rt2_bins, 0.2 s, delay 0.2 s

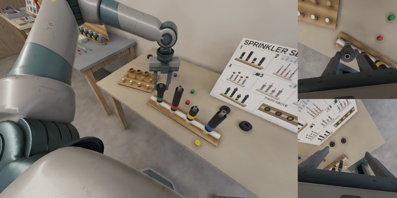R 603 -347 419, 0 0 -100, -83 -55 0, 128. L 531 182 154, 0 0 -100, 47 -88 0, 51. Base. Camera 124 36 569, 56 31 -77, 48 -88 0

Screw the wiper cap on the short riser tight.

0 128 128 128 128 128 128 0 128 128 127 128 128 46 168 128 128 128
